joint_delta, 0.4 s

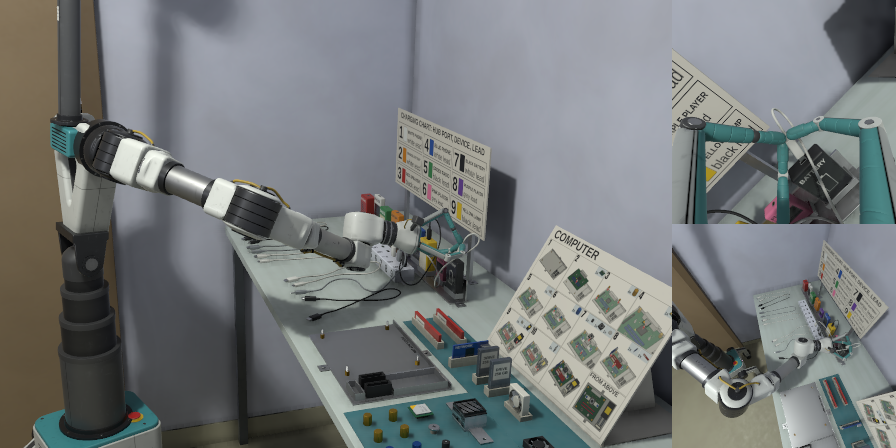R joints 70 72 -94 83 -21 -42 -76, 768 -635 138, 86 -46 -19, -30 -16 -94, 3, tips 0 -4 165, 10 4 167, -8 3 167. Torso joints 292. Base. Camera -619 -1906 796, 57 76 -31, 80 -60 1

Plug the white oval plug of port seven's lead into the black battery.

R495497500496494499507497t500501499i494498497m506498497
